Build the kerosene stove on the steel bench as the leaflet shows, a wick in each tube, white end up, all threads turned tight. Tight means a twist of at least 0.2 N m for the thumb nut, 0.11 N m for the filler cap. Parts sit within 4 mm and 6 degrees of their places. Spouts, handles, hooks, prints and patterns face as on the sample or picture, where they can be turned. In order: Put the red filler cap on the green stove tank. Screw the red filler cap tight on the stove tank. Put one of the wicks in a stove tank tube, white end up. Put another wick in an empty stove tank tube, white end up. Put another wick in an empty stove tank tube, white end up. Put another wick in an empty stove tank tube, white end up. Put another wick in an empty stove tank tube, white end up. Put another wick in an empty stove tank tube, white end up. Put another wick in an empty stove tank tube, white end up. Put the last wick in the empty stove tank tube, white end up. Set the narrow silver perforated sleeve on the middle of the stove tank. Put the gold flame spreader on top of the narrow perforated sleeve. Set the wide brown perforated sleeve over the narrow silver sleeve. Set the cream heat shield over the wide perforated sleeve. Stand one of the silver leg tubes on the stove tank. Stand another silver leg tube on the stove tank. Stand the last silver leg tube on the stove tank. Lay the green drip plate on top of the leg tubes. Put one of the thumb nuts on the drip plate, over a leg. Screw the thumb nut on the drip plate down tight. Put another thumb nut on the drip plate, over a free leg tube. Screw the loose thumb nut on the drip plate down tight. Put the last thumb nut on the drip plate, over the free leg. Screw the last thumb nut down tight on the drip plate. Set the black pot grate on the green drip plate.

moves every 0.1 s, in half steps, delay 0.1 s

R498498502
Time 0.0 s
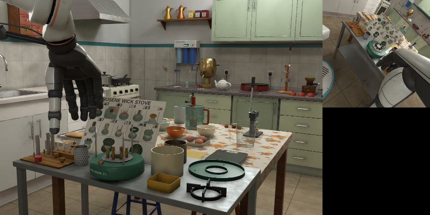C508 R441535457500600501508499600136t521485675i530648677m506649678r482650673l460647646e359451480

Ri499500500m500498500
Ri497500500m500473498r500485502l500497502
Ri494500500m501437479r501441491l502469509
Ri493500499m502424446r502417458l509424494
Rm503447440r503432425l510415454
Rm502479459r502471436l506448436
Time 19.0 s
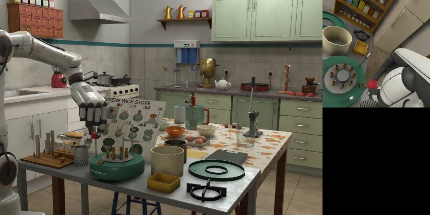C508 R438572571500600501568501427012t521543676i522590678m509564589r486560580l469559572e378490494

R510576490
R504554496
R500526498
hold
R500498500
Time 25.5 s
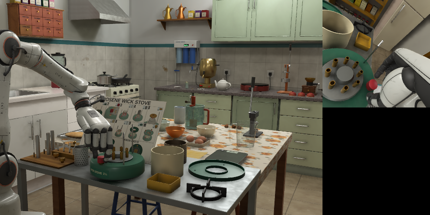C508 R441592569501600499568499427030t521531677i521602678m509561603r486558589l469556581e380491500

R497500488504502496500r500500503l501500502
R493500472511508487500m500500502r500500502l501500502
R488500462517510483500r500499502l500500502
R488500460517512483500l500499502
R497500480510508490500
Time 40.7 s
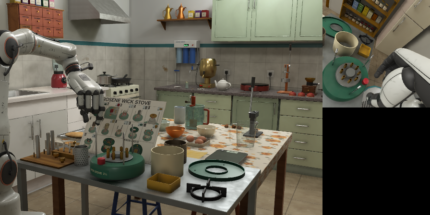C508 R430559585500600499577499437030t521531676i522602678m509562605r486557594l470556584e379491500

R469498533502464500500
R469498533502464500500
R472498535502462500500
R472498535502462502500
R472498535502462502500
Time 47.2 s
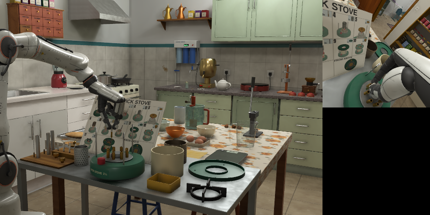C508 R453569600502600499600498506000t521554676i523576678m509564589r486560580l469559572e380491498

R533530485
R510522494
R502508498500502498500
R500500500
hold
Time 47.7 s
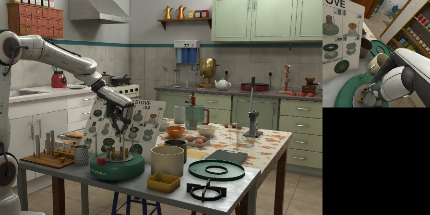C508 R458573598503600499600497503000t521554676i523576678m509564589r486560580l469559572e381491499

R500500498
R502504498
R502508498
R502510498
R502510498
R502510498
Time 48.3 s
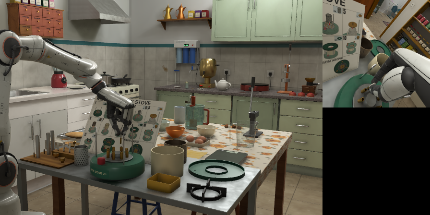C508 R458575598503600498600497503000t521554676i523576678m509564589r486560580l469559572e381491499

R500508498
R500506498
R500504500
R500504500
R498506498
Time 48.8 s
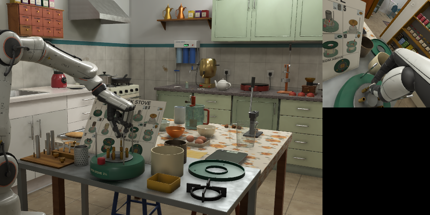C508 R459578598503600498600497503000t521554676i523576678m509564589r486560580l469559572e382491500

R498506498
R500498498
hold
hold
hold
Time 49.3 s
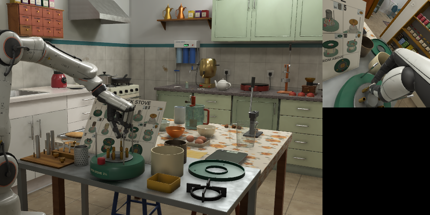C508 R459578598503600499600497503000t521554676i523576678m509564589r486560580l469559572e382491500

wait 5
R498502500
hold
R500504498
R500500498
hold
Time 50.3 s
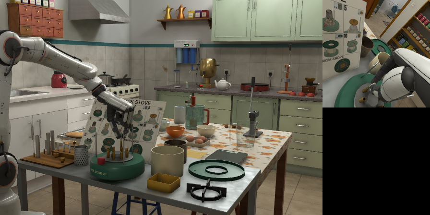C508 R458578598503600499600497503000t521554676i523576678m509564589r486560580l469559572e382491500

hold
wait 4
R500506498
R500510498
R500514498
R500518498
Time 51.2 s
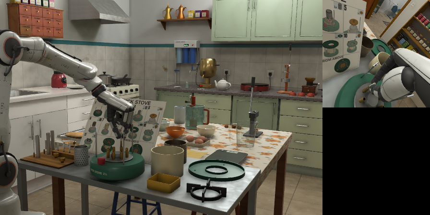C508 R458578598503600499600497503000t521554676i523576678m509564589r486560580l469559572e382491500

R500498498
hold
R500492500r500501499
hold
hold
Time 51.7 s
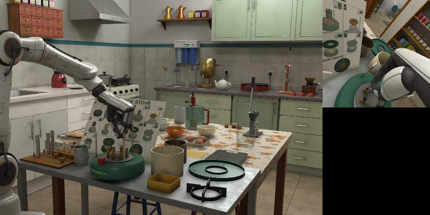C508 R458578598503600498600497503000t521557675i524572677m509564589r486561580l469559572e382491500

hold
hold
Rt500496501i500504501m500498505r500498504l501498504
Rt500500501i500502502m500498516r500496514l501496512
Rt500500501
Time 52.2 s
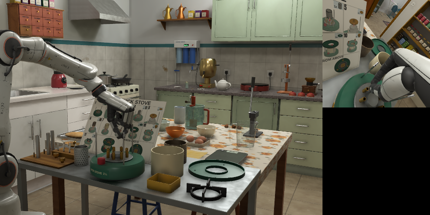C508 R458578598503600498600497503000t521555676i524574678m509563593r486559582l469558575e382491500

Rt500498500i500502500
R498482500t500492500i499510500
R494460500t500492500i498511500r500500501
R471464519500498500500i498513500
R438492545i499504499
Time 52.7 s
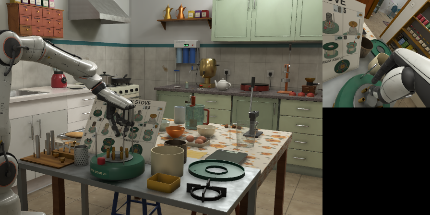C508 R458574598503600499600497503002t521549676i523582679m509562605r486557593l470555584e381491499

R417516562500496502500
R415528562500494502500
R417530560500494502500
R415534562502494504500
R417534562502492504500
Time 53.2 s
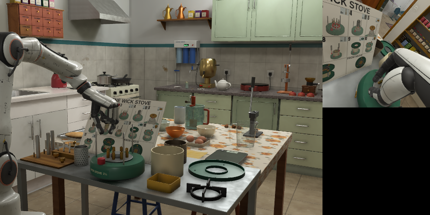C508 R438577613503600498600497507005t521547676i522585678m509562605r486557594l470555584e380492507

R417534560502492504500
R417536560502494504500
R419538560502494504500t500501500
R430546551
R448554536
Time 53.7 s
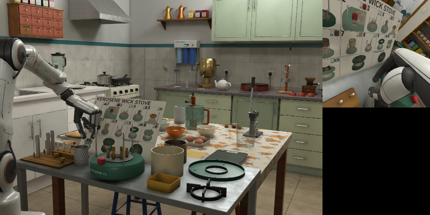C508 R413589631501600499599499513005t521548676i522585678m509562605r486557594l470555584e376497523

R473552519502498502500
R490542506
R500524500
hold
hold
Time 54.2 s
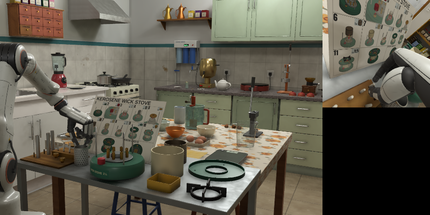C508 R408600635501600500599499514004t521548676i522585678m509562605r486557594l470555584e375500527

hold
R500500496
Rt500504500i500496500
R500500498
Rt500504500i500496500
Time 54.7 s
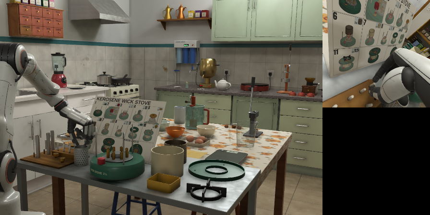C508 R408600635501600500599499514000t521551676i522583678m509562605r486557594l470555584e375500527

Rt500504500i500496500
Rt500504500i500496500
Rt500504500i500495500
Rt500502499i500497499
Rt501508497i502491496m500499497r500501497l501501498
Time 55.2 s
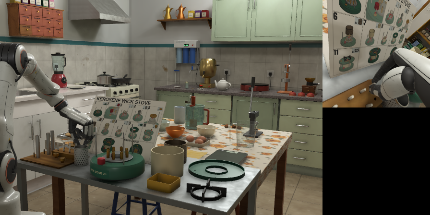C508 R408600635501600500599499514000t521554677i523579679m509562605r486557594l470555584e375500527

Rt502514495i503486494m500499495r500500496l501501496
Rt502516494i503485494r500500496
Rm500500495r500500496l501501496
Rm500500495r500500496l501501497
Rr500501496l501501497
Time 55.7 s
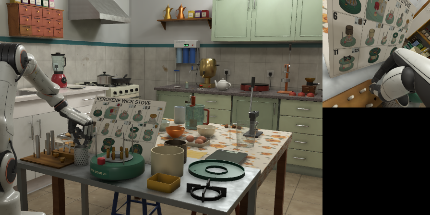C508 R408600635501600500599499514000t522556676i524578678m509562599r486557588l470557579e375500527

R500490498t502514496m500500496r500501496l500501497
R500474498m500500496r500501496l500501497
R510456490
R531446475500502500500m500501496r499501497l500501497
R554444460500504500500
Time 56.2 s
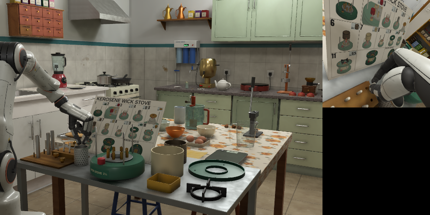C508 R409594634501600500599499514000t522555676i524578678m509562593r486558583l470558575e376499525

R570450447500508500500m500501497r499502498
R577456441500510498500
R579460438498512498500
R577462439498510496500m500501499r500502499l500500499
R579462438498510496500
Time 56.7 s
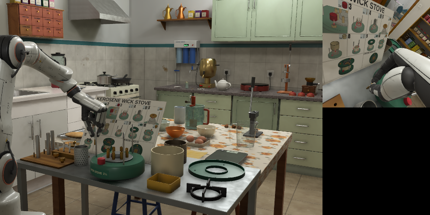C508 R428581619501600500600499506000t522555676i524578678m509563589r486560580l469559573e379494513

R579462438498512496500
R579462438498512496500
R579466438498510496500
R581470438498508496500
R568486449500506496500
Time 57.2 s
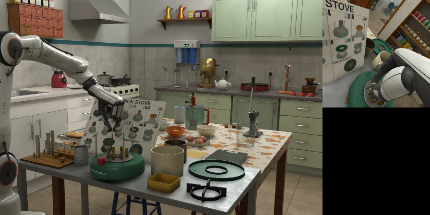C508 R452571601503600499600497496000t522555676i524578678m509564589r486561580l469559572e381491502

R541510468500504498500
R517522485
hold
R500504500
hold
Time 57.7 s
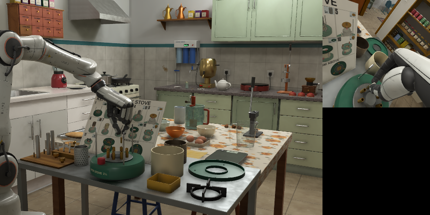C508 R458574597504600499600496494000t522555676i524578678m509564589r486561580l469559572e382491501

hold
R500498498
hold
R500502498
R498508498
R498510498
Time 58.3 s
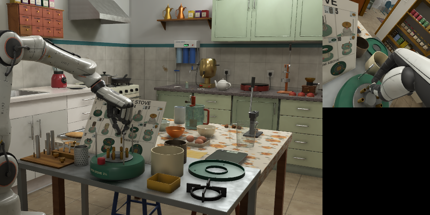C508 R458575597504600499600496494000t522555676i524578678m509564589r486561580l469559572e382491501

R498510496
R498510496
R498508498t503515495i502486495
R500508500
R500508498
